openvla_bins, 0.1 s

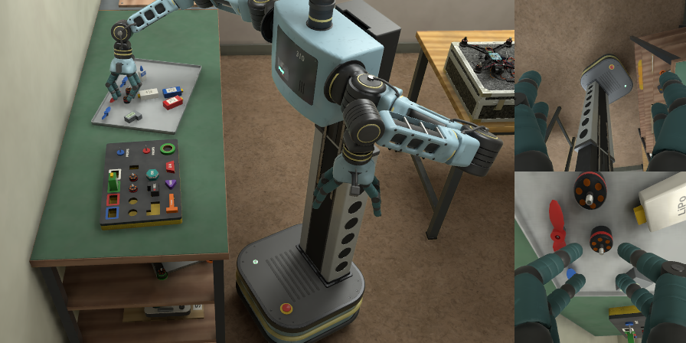R -462 -265 1912, -8 91 41, 99 13 -9, 33, tips 19 -25 131, 19 25 131, -19 25 131, -19 -24 131. L 195 65 1196, -3 72 70, -99 -12 9, 112, tips 19 66 131, 19 -66 131, -19 -66 131, -19 66 131. Base. Camera 2046, 3 -72 -70

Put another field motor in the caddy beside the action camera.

128 129 129 128 128 128 76 128 128 128 128 128 128 128 128 128 128 128 128 128 128 128 128 128 128 255 128 128 128 128 128 128 128 128 128 128 128 128 128 128 128
